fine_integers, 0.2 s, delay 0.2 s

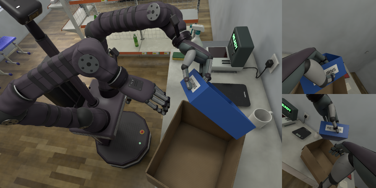R 451 -206 429, 0 0 -100, 100 0 0, 114, tips 15 -24 137, 21 109 141, 4 109 141, -13 110 136, -28 111 118. L 608 -169 491, -7 -87 -50, -99 2 11, 0, tips 16 -31 139, 19 -47 141, 4 -42 139, -13 -42 136, -27 -45 121. Camera 560 -471 882, -24 54 -81, 97 19 -16
45148,-20598,42876,-22214,-22203,4,11420,1511,-2437,13742,2105,10921,14063,394,10946,14055,-1255,10999,13595,-2808,11108,11815,60763,-16881,49059,15868,-15191,7995,0,1590,-3104,13883,1945,-4699,14110,364,-4152,13924,-1252,-4231,13617,-2738,-4507,12101

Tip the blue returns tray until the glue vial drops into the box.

45147,-20585,42887,-22218,-22206,10,11420,1511,-2436,13742,2106,10920,14064,394,10946,14055,-1255,10998,13595,-2808,11107,11815,63247,-23056,50578,13852,-12326,7233,0,1309,-4606,13392,1852,-3040,13252,410,-3811,13712,-1252,-4226,13619,-2738,-4500,12100
